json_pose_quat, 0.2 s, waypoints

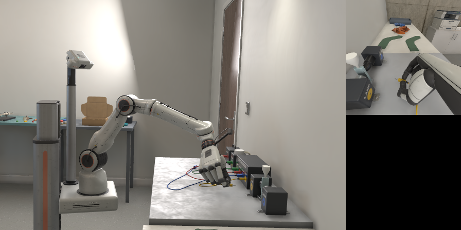R 618 -505 48, 43 -26 -86, -55 -83 -3, 0, tips 25 53 154, 26 79 156, 9 64 89, -14 61 79, -31 59 72. Base. Camera 13 -1872 507, 24 96 -11, 97 -24 3
{"arm": {"position": [0.618, -0.505, 0.048], "rotation": [0.064, 0.922, -0.282, 0.255], "gripper": 0.000, "thumb": [0.025, 0.053, 0.154], "index": [0.026, 0.079, 0.156], "middle": [0.009, 0.064, 0.089], "ring": [-0.014, 0.061, 0.079], "little": [-0.031, 0.059, 0.072]}, "base": [0.000, 0.000, 0.000]}

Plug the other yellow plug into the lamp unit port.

{"arm": {"position": [0.625, -0.494, 0.052], "rotation": [0.033, 0.942, -0.217, 0.255], "thumb": [0.026, 0.058, 0.152], "index": [0.027, 0.074, 0.154], "middle": [0.009, 0.065, 0.088], "ring": [-0.014, 0.062, 0.079], "little": [-0.030, 0.059, 0.073]}}
